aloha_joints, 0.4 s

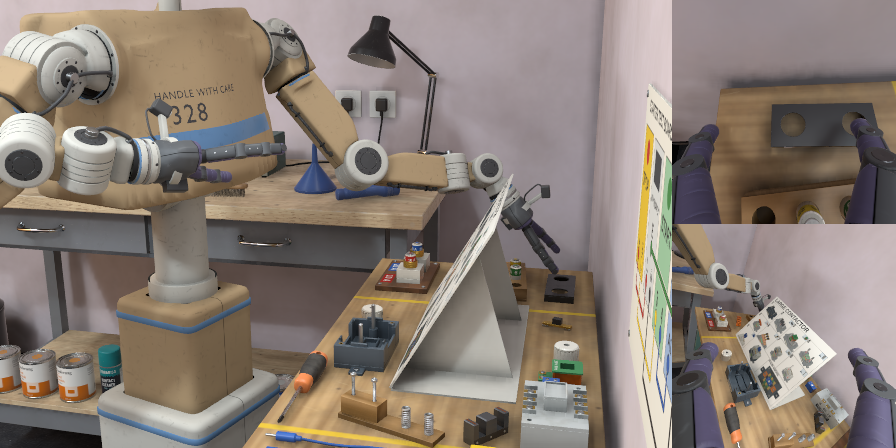R joints -11 45 25 143 -57 19 134, 296 -170 364, 37 92 -14, 87 -29 39, 126, tips 0 -74 146, 0 74 147. L joints 33 6 54 63 -6 -57 54, 527 567 57, 63 17 -76, 26 -96 0, 126, tips 0 75 146, 0 -74 146. Torso joints 585. Base. Camera 1001 -1089 578, -50 82 -26, 86 52 -2
[0.582, 0.107, 0.938, 1.106, -0.098, -0.987, 0.942, 1.00, 0.000, 0.075, 0.146, 0.000, -0.074, 0.146, -0.184, 0.792, 0.441, 2.495, -0.991, 0.324, 2.338, 1.00, 0.000, -0.074, 0.146, 0.000, 0.074, 0.147, 0.585, 0.000, 0.000, 0.000]

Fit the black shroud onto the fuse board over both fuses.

[0.526, -0.025, 0.813, 1.276, 0.017, -1.019, 0.962, 1.00, 0.000, 0.075, 0.146, 0.000, -0.074, 0.147, -0.185, 0.792, 0.442, 2.496, -0.991, 0.324, 2.338, 1.00, 0.000, -0.074, 0.146, 0.000, 0.074, 0.147, 0.585, 0.000, 0.000, 0.000]
